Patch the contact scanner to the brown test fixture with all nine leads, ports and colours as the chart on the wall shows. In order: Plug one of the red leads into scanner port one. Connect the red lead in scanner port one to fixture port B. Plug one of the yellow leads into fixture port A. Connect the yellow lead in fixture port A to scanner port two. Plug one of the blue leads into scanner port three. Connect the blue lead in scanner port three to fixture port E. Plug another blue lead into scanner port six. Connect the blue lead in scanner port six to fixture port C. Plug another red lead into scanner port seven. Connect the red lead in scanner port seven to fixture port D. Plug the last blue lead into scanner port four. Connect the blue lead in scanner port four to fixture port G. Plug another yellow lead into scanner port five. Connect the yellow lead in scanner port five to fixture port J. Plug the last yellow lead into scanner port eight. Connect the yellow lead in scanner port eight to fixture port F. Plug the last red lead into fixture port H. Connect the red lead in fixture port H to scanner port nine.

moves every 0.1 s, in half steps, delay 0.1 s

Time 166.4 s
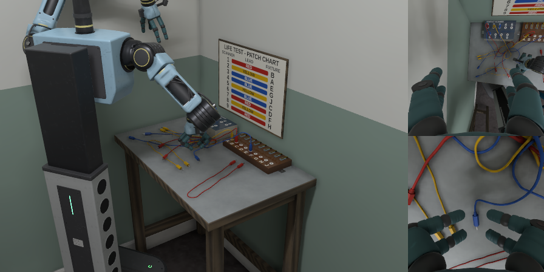C526 R486708644502600496594500533030t519477609i519523609m481523609r481477609e496637572 L444591696509596527559517421112t519566631i519434631m481434631r481566631e365532661

R501552486
R500538494
R496520502
R493510510
R491502514
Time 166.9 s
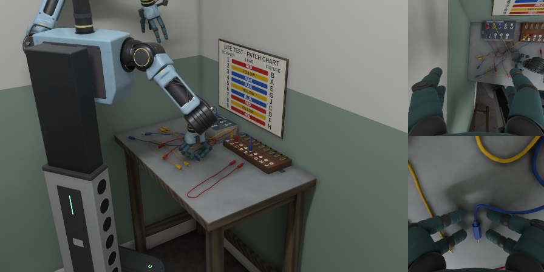C526 R487718642502600495595500532030t519477609i519523609m481523609r481477609e494640572 L444591696509596527559517421112t519566631i519434631m481434631r481566631e365532661

R491500516
R493498512
hold
R496498502
hold
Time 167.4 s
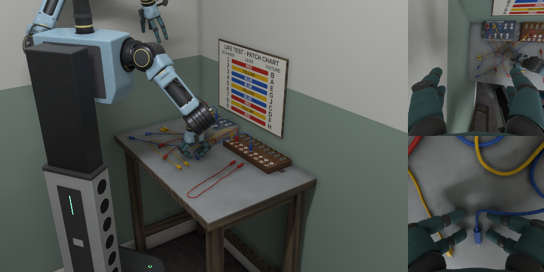C526 R485718645502600496595500532030t519477609i519523609m481523609r481477609e493641574 L444591696509596527559517421112t519566631i519434631m481434631r481566631e365532661

hold
hold
Rt500505500i500495500m500495500r500505500
R500498498500502500500
Rt500505500i500495500m500495500r500505500
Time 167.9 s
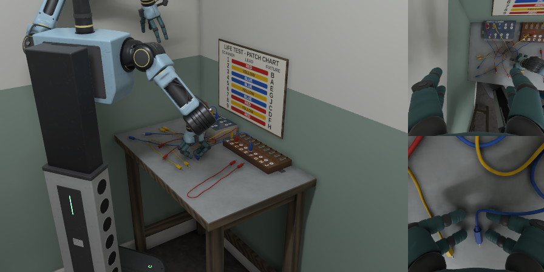C526 R485718645502600496595500532026t519479609i519521609m481521609r481479609e492641574 L444591696509596527559517421112t519566631i519434631m481434631r481566631e365532661

R502498500t500505500i500495500m500495500r500505500
R500498500t500505500i500495500m500495500r500505500
Rt500505500i500495500m500495500r500505500
Rt500505500i500495500m500495500r500505500
Rt500505500i500495500m500495500r500505500
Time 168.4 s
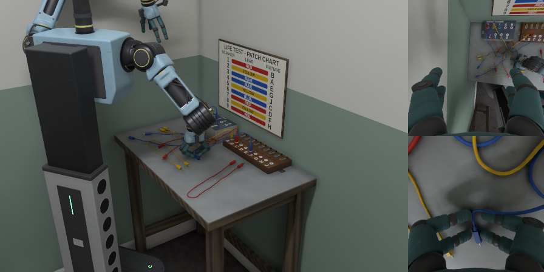C526 R486718645502600496595500532011t519487609i519514609m481514609r481486609e493641574 L444591696509596527559517421112t519566631i519434631m481434631r481566631e365532661

Rt500505500i500495500m500495500r500505500
Rt500505500i500495500m500499500r500503500
Rt500505500i500495500r500499500
Rt500505500i500495500r500499499
Rt500501499i500499499m500498499r500502499
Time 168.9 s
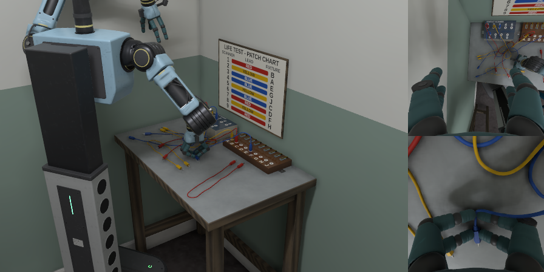C526 R486718645502600496595500532000t519493610i519509610m481512610r481489610e493641574 L444591696509596527559517421112t519566631i519434631m481434631r481566631e365532661

Rt500504497i500494496m500494497r500507497
Rt500504496i500494495r500507497
hold
Rm500495497
R498498498
R500490498
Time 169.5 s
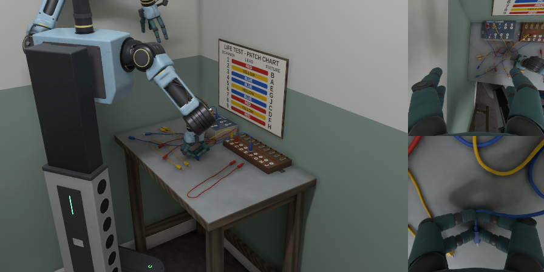C526 R486718645502600496595500532000t519493610i519509610m481511609r481491609e493641574 L444591696509596527559517421112t519566631i519434631m481434631r481566631e365532661

R500478494
R501462490
R503452488
R501460490
hold
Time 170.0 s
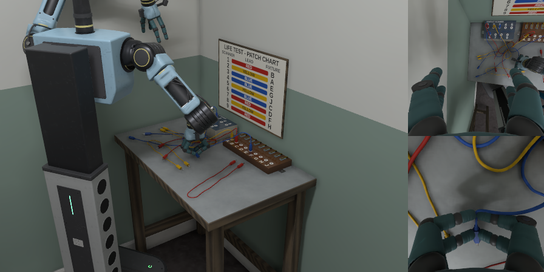C526 R486713644502600496595500532000t519493610i519509610m481511609r481491609e494639572 L444591696509596527559517421112t519566631i519434631m481434631r481566631e365532661

R500490498500500502500
hold
hold
hold
hold
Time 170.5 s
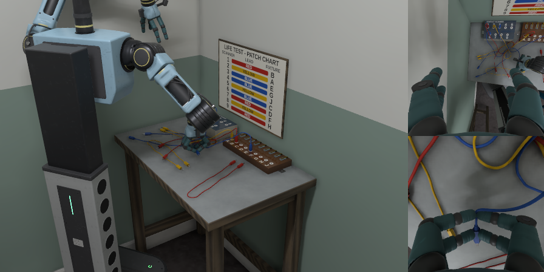C526 R487710643501600496595501532000t519493610i519509610m481511609r481491609e495638571 L444591696509596527559517421112t519566631i519434631m481434631r481566631e365532661

R498490498502502500500
R502476500504506502500
R508448504510516505500
R518420505518528509500
R539394512533542512500
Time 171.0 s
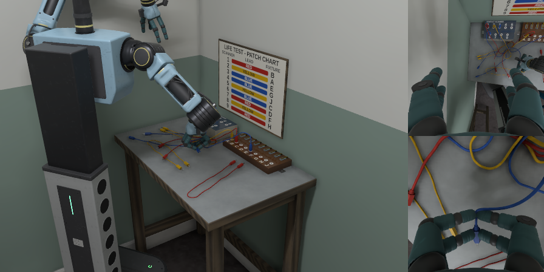C526 R488705644499600499596501527000t519493610i519509610m481511609r481491609e496636570 L444591696509596527559517421112t519566631i519434631m481434631r481566631e365532661

R557382519545554514500
R575386526557558511500
R588398530564556507500
R596418529570552498500
R599434525574550490500
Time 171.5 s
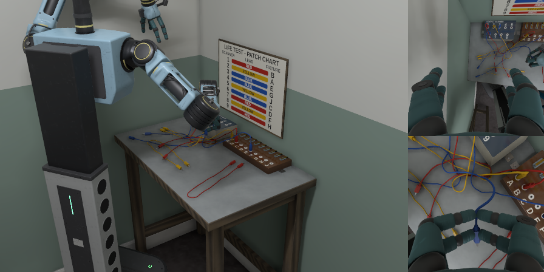C526 R500684649496594534600507493000t519493610i519509610m481511609r481491609e495628556 L444591696509596527559517421112t519566631i519434631m481434631r481566631e365532661

R599452521575548482500
R597464515575546476500
R593480511575546472500
R587492510572546468500i500494496m500494496r500505496
R581506508570546466500t500504497i500493495r500506496
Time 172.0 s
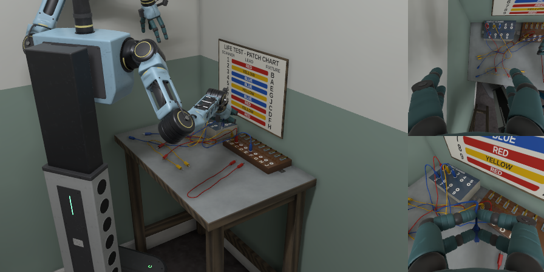C526 R520675655522564573594507465000t519493609i519508610m481510609r481491609e475636547 L444591696509596527559517421112t519566631i519434631m481434631r481566631e365532661

R573518508566548463500t500505497m500493496
R567538511560550459500t500505496i500492494m500493495r500507495
R559560511552552457500m500492494r500508494
R541582512540550460500t500506496i500491494
R523594511526544465500i500491493m500491493r500509493
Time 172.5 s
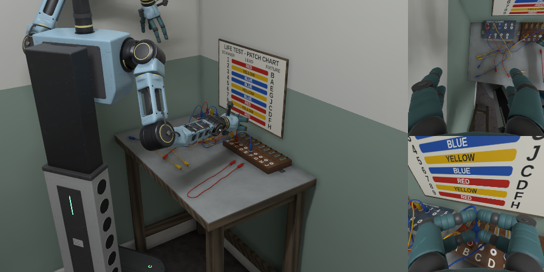C526 R537680657559521578579505439000t519494609i519508609m481510609r481491609e458648555 L444591696509596527559517421112t519566631i519434631m481434631r481566631e365532661

R506582508515532475500t500506496i500490493r500510493
R496558504507522484500i500490493m500490493
R494532500t500506495i500490492r500511492
Rt500507495i500489492m500489492r500511491
Rt500507494i500489491r500512490
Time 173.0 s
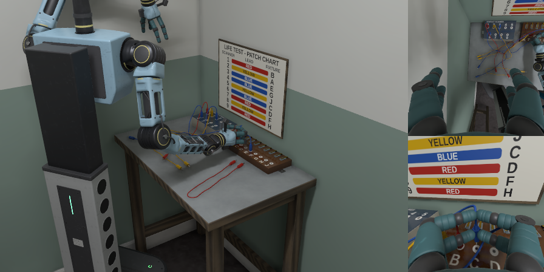C526 R539693658574504567567501426000t519494609i519507609m481509609r481491609e453656570 L444591696509596527559517421112t519566631i519434631m481434631r481566631e365532661

Ri500488491m500488491r500513490
Rt500508494i500488490m500487490r500513489
Rr500514489
R496500500t500508493i500487489m500487489r500514487
R494502498m500486489r500515487
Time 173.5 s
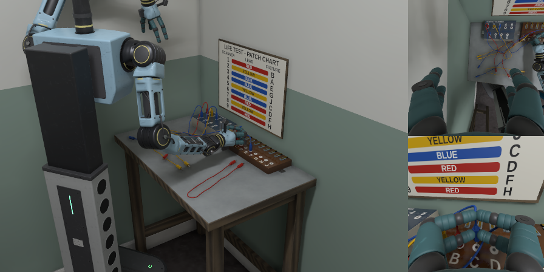C526 R539694658574504567567501426000t519495608i519506608m481509609r481491610e453656571 L444591696509596527559517421112t519566631i519434631m481434631r481566631e365532661

R492506498t500509493i500486488m500486488
R494510498m500485488r500516486
R494512500t500509492m500485487r500517485
R496514500t500510492i500485487m500484487
R498514500m500484486r500517484
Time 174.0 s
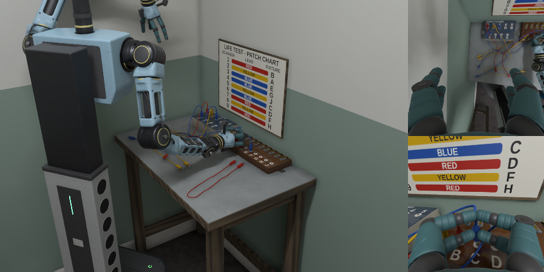C526 R538695658574504567567501426000t519495608i519506608m481509609r481491610e453656571 L444591696509596527559517421112t519566631i519434631m481434631r481566631e365532661

R498514500t500510491i500485486m500483485r500518483
R498516500t500511491i500484486
R498518500i500484485r500519482
R498520500m500482484
R496520500
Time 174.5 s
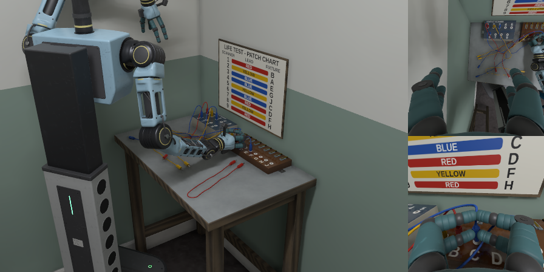C526 R538698658574503567567500426000t519495608i519505608m481509608r481491610e454656572 L444591696509596527559517421112t519566631i519434631m481434631r481566631e365532661

R496522500m500483485
R496522500
hold
hold
Rm500484487r500519480
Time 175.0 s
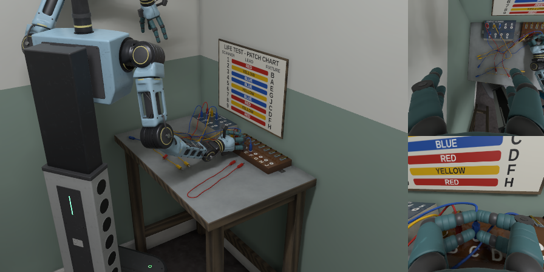C526 R538700658574503567567500426000t519495608i519505608m481508607r481491612e455656573 L443591696509596527559517421112t519566631i519434631m481434631r481566631e365532661

hold
hold
Rr500520479
Rr500520480
R490504497t500506494i500489489m500490492r500515483
